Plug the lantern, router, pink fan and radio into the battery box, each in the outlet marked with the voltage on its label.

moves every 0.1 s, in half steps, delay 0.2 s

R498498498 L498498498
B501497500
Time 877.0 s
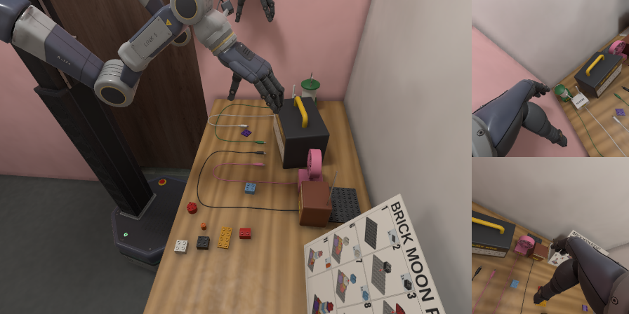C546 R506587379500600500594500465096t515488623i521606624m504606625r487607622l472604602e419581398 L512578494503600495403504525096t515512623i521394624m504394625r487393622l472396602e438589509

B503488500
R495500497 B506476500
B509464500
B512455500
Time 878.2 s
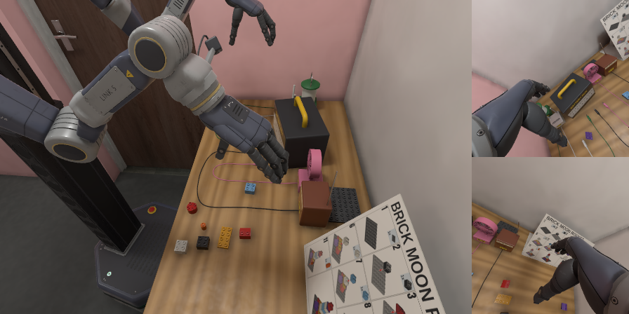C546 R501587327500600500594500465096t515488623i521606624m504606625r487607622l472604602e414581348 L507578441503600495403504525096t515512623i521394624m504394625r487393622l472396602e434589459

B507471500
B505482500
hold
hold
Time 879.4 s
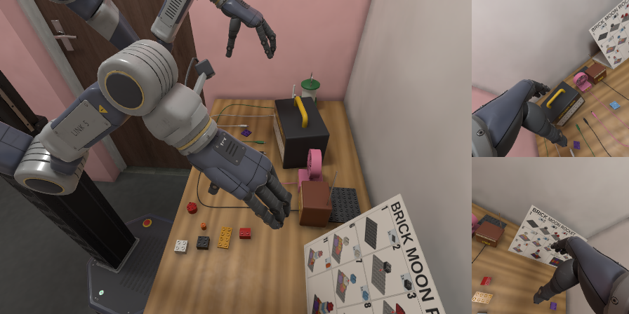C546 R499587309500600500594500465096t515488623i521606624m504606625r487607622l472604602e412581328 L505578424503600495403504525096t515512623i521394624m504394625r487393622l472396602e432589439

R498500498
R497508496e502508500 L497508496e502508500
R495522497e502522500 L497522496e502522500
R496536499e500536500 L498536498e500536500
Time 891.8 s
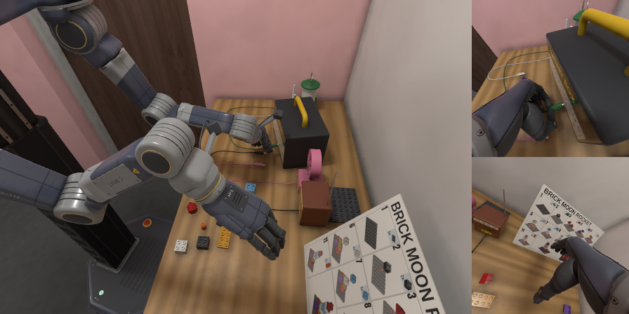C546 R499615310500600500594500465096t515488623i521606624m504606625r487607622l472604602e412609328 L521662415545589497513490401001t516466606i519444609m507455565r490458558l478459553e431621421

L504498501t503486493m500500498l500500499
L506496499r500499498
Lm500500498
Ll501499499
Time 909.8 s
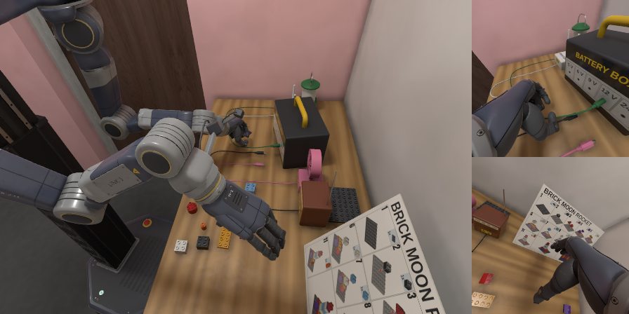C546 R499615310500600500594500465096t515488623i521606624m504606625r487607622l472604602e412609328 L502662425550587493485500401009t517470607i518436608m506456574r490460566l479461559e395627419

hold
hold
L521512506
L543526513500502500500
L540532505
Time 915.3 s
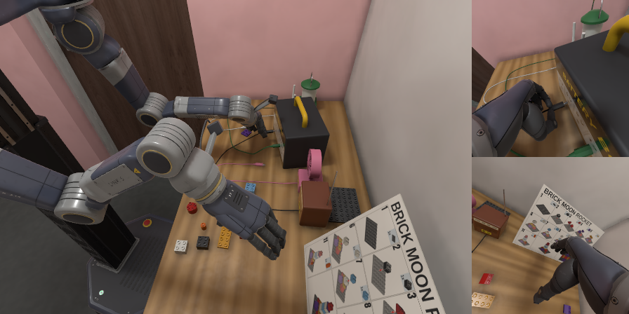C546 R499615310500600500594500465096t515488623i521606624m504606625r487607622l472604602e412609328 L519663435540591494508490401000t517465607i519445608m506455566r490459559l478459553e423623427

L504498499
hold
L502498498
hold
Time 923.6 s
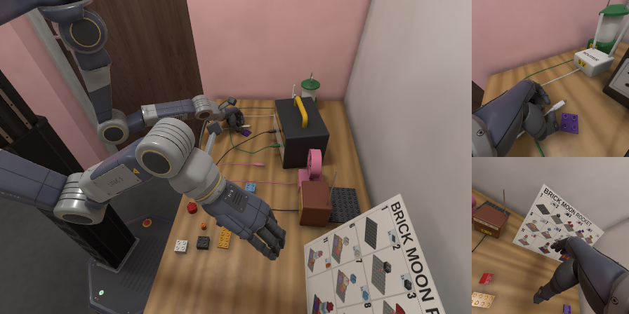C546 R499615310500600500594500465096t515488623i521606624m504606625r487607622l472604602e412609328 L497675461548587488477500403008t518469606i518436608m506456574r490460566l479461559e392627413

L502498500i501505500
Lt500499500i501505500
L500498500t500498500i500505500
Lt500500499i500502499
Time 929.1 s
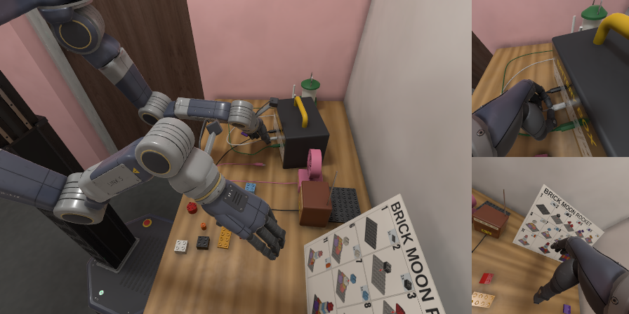C546 R499615310500600500594500465096t515488623i521606624m504606625r487607622l472604602e412609328 L521663425547588489513481403000t517463606i519447608m507455563r490457556l478458551e426622426

L514494498
hold
hold
L508496499
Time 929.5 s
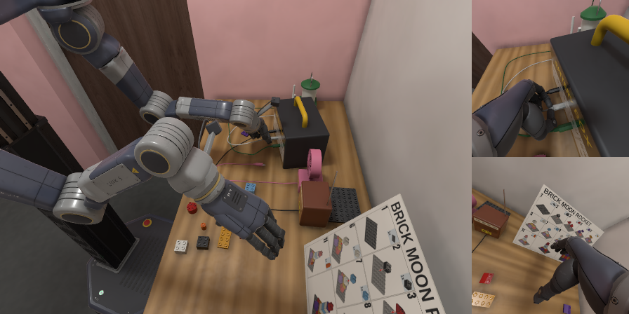C546 R499615310500600500594500465096t515488623i521606624m504606625r487607622l472604602e412609328 L522662425547588490514481403000t517463606i519447608m507455563r490457556l478458551e427621427

L502496500
L498498498
L494498499
L494498499
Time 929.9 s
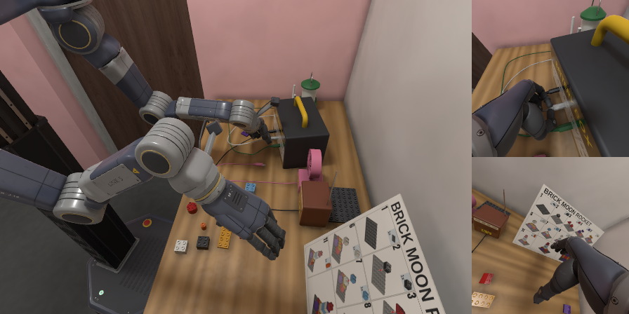C546 R499615310500600500594500465096t515488623i521606624m504606625r487607622l472604602e412609328 L522662425547587489513481403000t517463606i519447608m507455563r490457556l478458551e427622426

Lt502489494i502511493r499499499
L494498499t501490495i501510494
Lt501489494i502511494
Lt501487493i502512492
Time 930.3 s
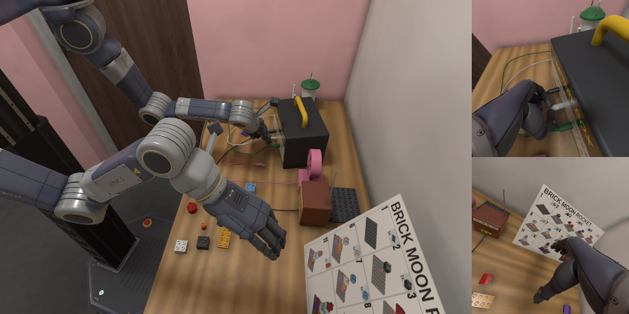C546 R499615310500600500594500465096t515488623i521606624m504606625r487607622l472604602e412609328 L522662425548587489513481403000t517463606i519447608m507455563r490457556l478458551e426622426

Lt501491495i500509494
Lt502490494i502510493
Lt501493496i501507495m500500502r500501501l500500501
L498498500t501500498i500498498m500501505r500502503l501502503
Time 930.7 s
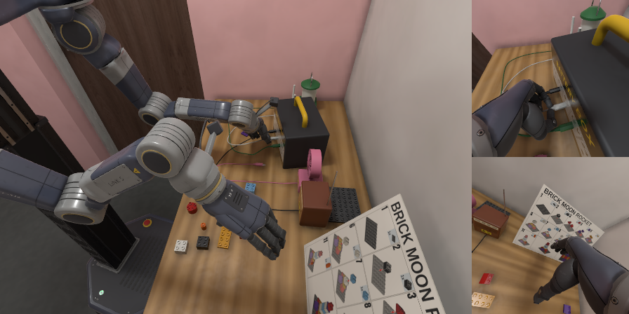C546 R499615310500600500594500465096t515488623i521606624m504606625r487607622l472604602e412609328 L521662425548587489513481403000t517463607i519447609m507455563r490457556l478459551e426622426

Lt500506500i499490499m499500507r501504507l501502505
Lt501507501i499488500m499501509r500502505l501502507
Lt500507501i499490501r500501504
Li499494501m500501504r500500502
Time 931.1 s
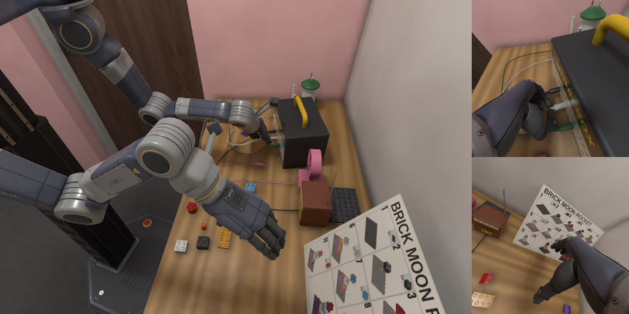C546 R499615310500600500594500465096t515488623i521606624m504606625r487607622l472604602e412609328 L521663425547587489513481403000t518464606i519445607m507456567r490459559l479460554e426622426

Lt500501500i499495501m500500502r500500502l500500502
Lr500500502
Li499496501r500500502
hold
L498498502
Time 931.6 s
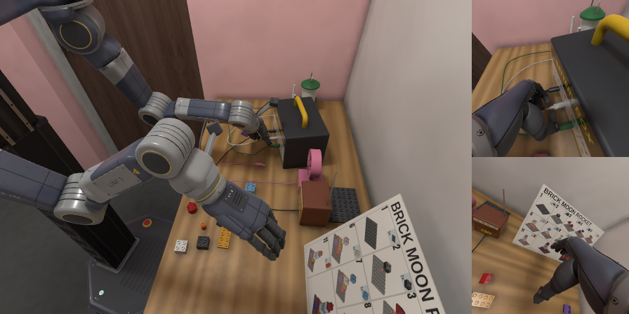C546 R499615310500600500594500465096t515488623i521606624m504606625r487607622l472604602e412609328 L521662425548587489513481403009t518470607i518436607m506457574r490460564l479461559e426622426

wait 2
L481478497500502500500
L461462489504506499500
L443478466511514496500i500501500
L435504443517524495500i500502500
L435518432519528494500i501503500
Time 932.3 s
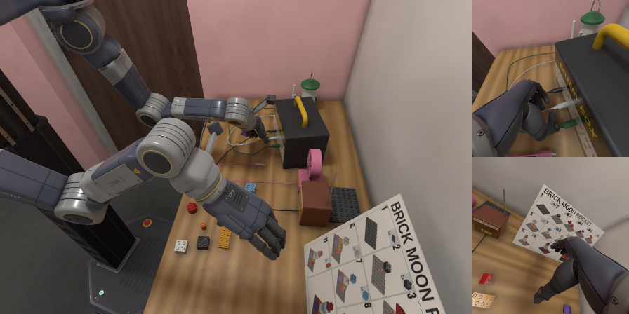C546 R499615310500600500594500465096t515488623i521606624m504606625r487607622l472604602e412609328 L519659424548587489512482402010t518470607i517433608m506457574r490460566l479461560e422623426

L440520436517526495500
L453514452513520496500
L470508469509512496500
L485506486504506499500
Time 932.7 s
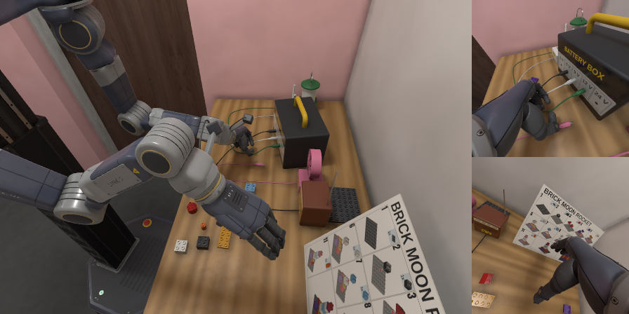C546 R499615310500600500594500465096t515488623i521606624m504606625r487607622l472604602e412609328 L504661411549587492492496400009t518470607i518435608m506457574r490460566l479461560e407627422

L493502495
hold
hold
hold
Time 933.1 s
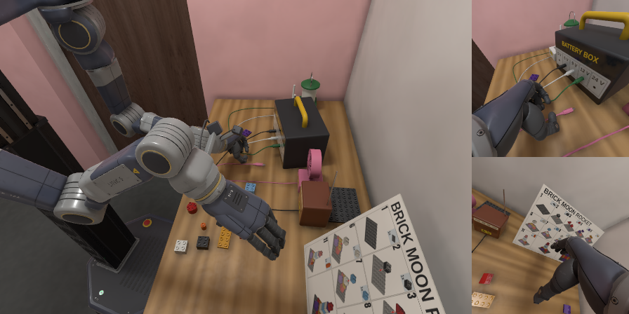C546 R499615310500600500594500465096t515488623i521606624m504606625r487607622l472604602e412609328 L500662406549587493485500401009t518470607i518436608m506457574r490460566l479461560e402627421

L512520498
L526540495
L528546495
L524542498e536494510
L516532499
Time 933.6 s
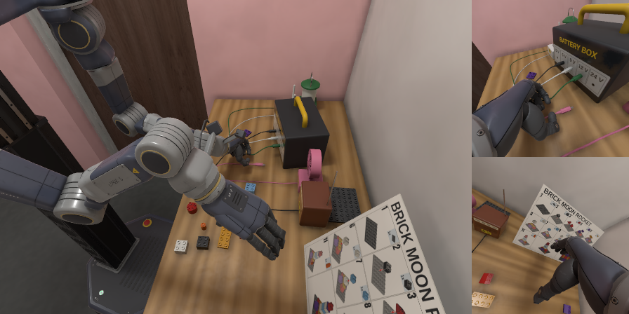C546 R499615310500600500594500465096t515488623i521606624m504606625r487607622l472604602e412609328 L503667406549587493485500401009t518470607i518436608m506457574r490460566l479461560e406627422

L506520501
L500510498
hold
Li499500500
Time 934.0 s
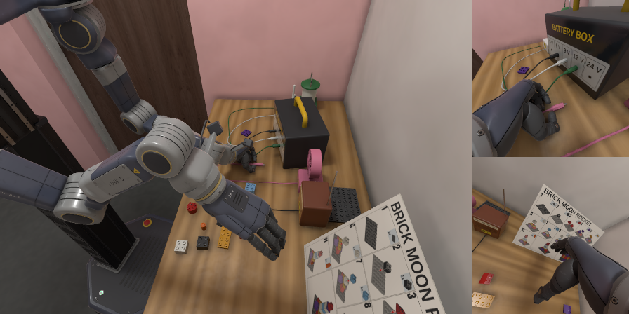C546 R499615310500600500594500465096t515488623i521606624m504606625r487607622l472604602e412609328 L507675406549587493486500401009t518470607i518436608m506457574r490460566l479461560e411626423

L498500498502500500500
hold
Li499500500
Lt499497500i500505500
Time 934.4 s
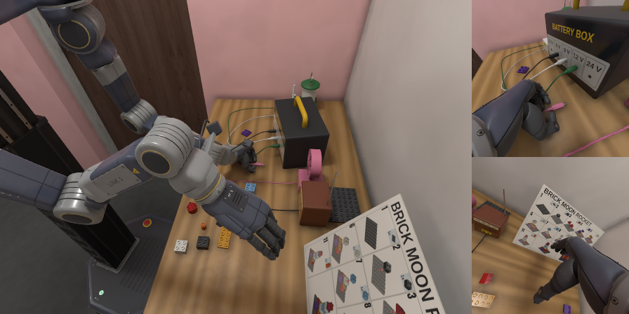C546 R499615310500600500594500465096t515488623i521606624m504606625r487607622l472604602e412609328 L507675406550586493486500401009t518470606i518436608m506457574r490460566l479461560e411626423

Lt500496500i501505500
L498498500t500496500i501505500
Lt500497500i501505500
Li501505500
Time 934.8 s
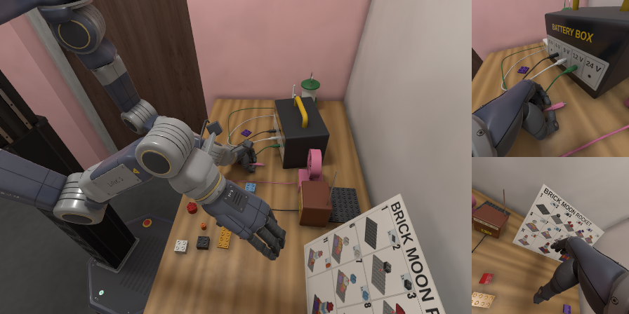C546 R499615310500600500594500465096t515488623i521606624m504606625r487607622l472604602e412609328 L507675405550587493486501401004t518467606i518439608m506457574r490460566l479461560e411626423

Lt499498500i500505500
Lt499498500i500506500
Lt500500499i500503499m500500499
Lt500497498i501505497m500500497r500499498l501500498
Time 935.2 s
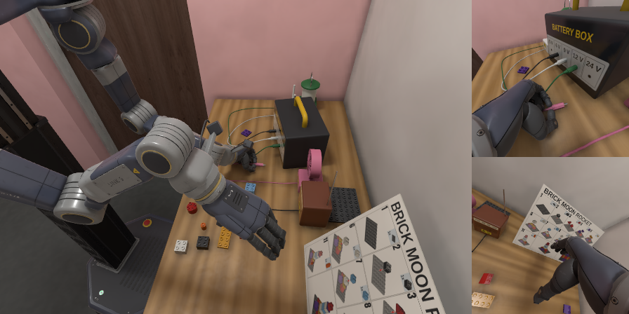C546 R499615310500600500594500465096t515488623i521606624m504606625r487607622l472604602e412609328 L507675405550587493486501401000t518465607i519444609m506457574r490460566l479461560e411626423

Lt500496498i501505497m500500497r500500497l501500497
Lm500500497
Lm500500497r500500497l501500497
Lm500500497r500500497
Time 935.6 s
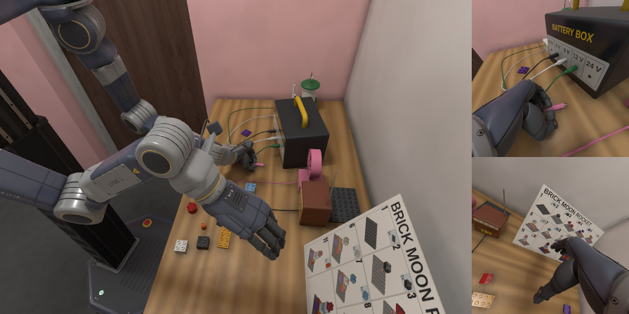C546 R499615310500600500594500465096t515488623i521606624m504606625r487607622l472604602e412609328 L507675406550587493486501401000t517466607i519445609m506457572r490460563l479461558e411626423

Lm500500497l500500498
Lm500500497r500499498l500499498
L498496500
L498472500
L498446502m500499499r499499499l500499499
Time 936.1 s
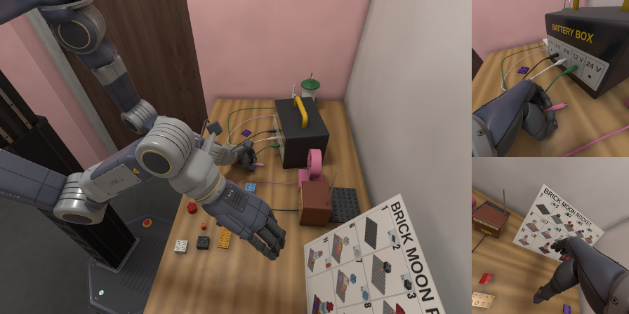C546 R499615310500600500594500465096t515488623i521606624m504606625r487607622l472604602e412609328 L507675406550587493486501401000t517466607i519445609m506457567r490460560l479461555e411626423

L498432511496498499500
L498432525494494499500
L499452553488490500500
L502478577482486501500t501496498i501504498
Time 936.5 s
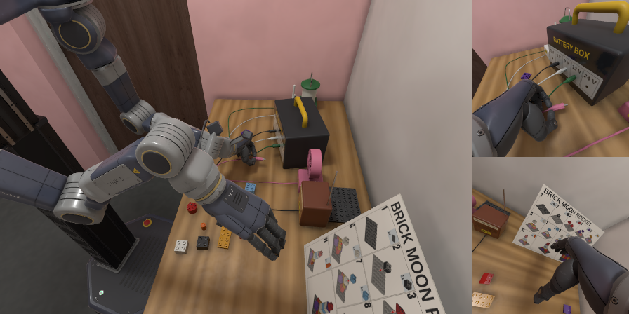C546 R499615310500600500594500465096t515488623i521606624m504606625r487607622l472604602e412609328 L507665406550586492486499401000t517466607i519446609m506456566r490459559l479459553e410626423

L502492591480484500500m500500501r500500501l500500501
L503496595478484500500m500500502
L503498595478482500500i500503498
L504500591480484500500
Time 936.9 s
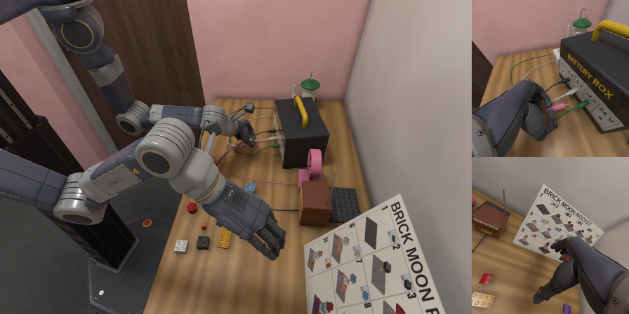C546 R499615310500600500594500465096t515488623i521606624m504606625r487607622l472604602e412609328 L508658422551585487496487401000t517466607i519446609m506456566r490459559l478459553e406627423

L511508573484488501500
L520516553488490500500
L523516528
L520514509
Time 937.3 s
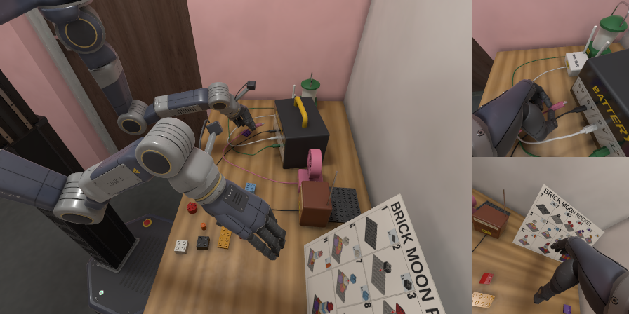C546 R499615310500600500594500465096t515488623i521606624m504606625r487607622l472604602e412609328 L509659441552583479507472404000t517465607i519446608m506456567r490459560l478459554e407626424

L510508500
hold
L498498498
hold
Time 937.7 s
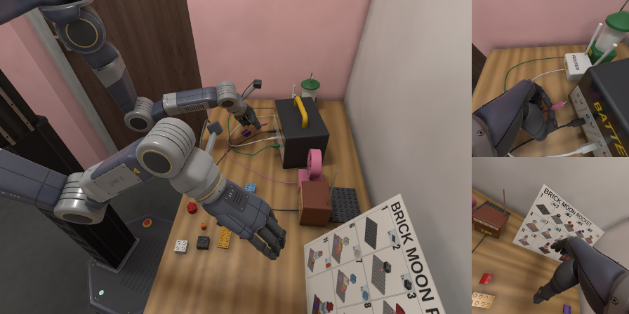C546 R499615310500600500594500465096t515488623i521606624m504606625r487607622l472604602e412609328 L514663445553582478509469405000t517465607i519446608m506456567r490459560l478459554e411626426

hold
L508498501500506510500e526494520
L516500501499514518500e546488532
L519500503499514518500e545486526
L516500501498510513500
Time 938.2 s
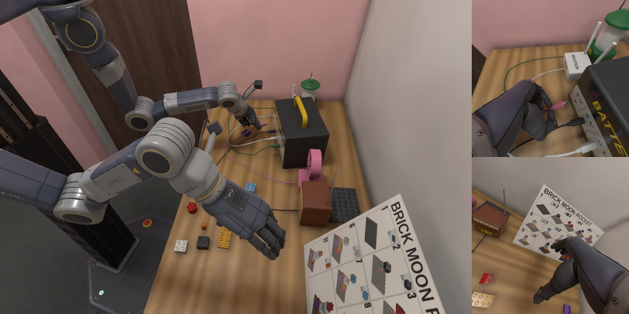C546 R499615310500600500594500465096t515488623i521606624m504606625r487607622l472604602e412609328 L515663445550584477508469405000t517465607i519446608m506456567r490459560l478459554e413625428

L512498498499504506500
L506498499
L506496499
L506496499
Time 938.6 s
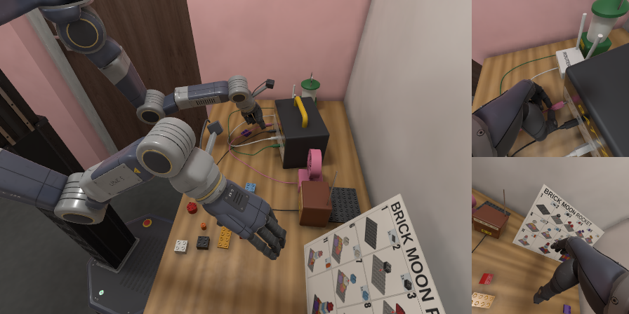C546 R499615310500600500594500465096t515488623i521606624m504606625r487607622l472604602e412609328 L518663445539588473505469405000t517465607i519446608m506456567r490459560l478459554e421623432

L506498499
hold
hold
Ll501501500
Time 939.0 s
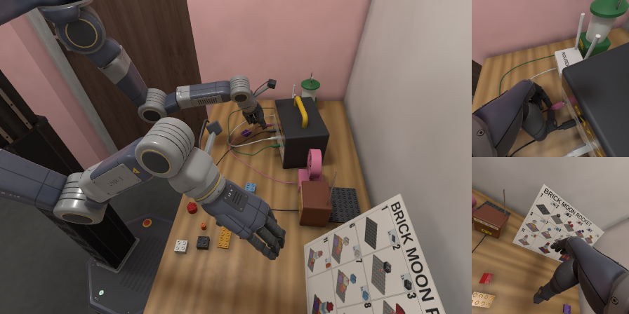C546 R499615310500600500594500465096t515488623i521606624m504606625r487607622l472604602e412609328 L519663445539588473505469405000t517465607i519446608m506456567r490459560l478459554e422622432

Lt501495498i501505498
Lt502491496i502509495
L504494497t502487493i503512492m500500498r500499499l500499499
L506494497m500500497r500499498l500499498
L508494497i502512492r500499497
L508492497t503487493m500499497l500499498
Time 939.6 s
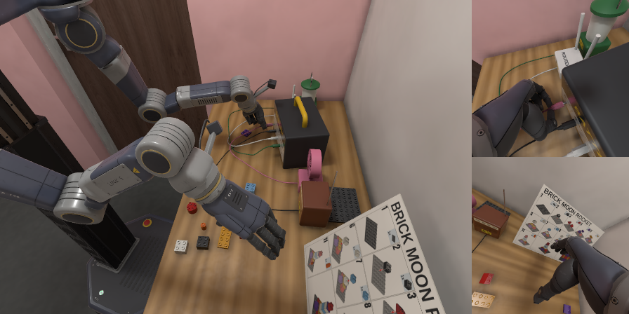C546 R499615310500600500594500465096t515488623i521606624m504606625r487607622l472604602e412609328 L519663445539588473505469405000t517464606i519446608m506456567r490459560l478460554e422622432

Lr500499498
L508492499
hold
hold
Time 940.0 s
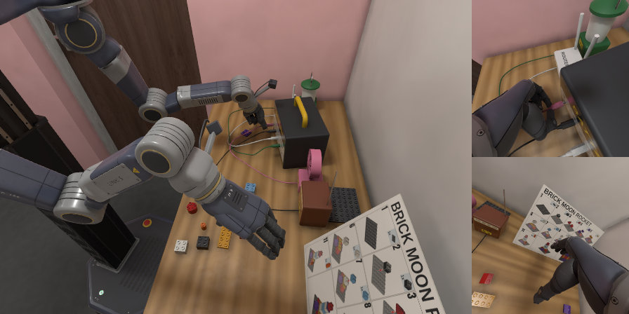C546 R499615310500600500594500465096t515488623i521606624m504606625r487607622l472604602e412609328 L520663445539588473505469405000t517463606i519446608m506455563r490458557l478458552e423622432

L510492498
L514490498
L516488497
L518490497
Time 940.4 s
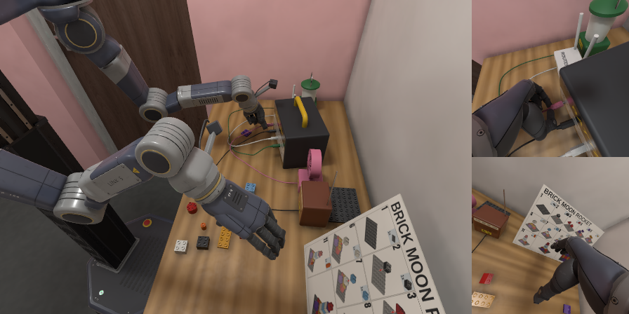C546 R499615310500600500594500465096t515488623i521606624m504606625r487607622l472604602e412609328 L520663445538588473505469405000t517463606i519446608m506455563r490457556l478458551e423622432

hold
hold
L516490497
hold
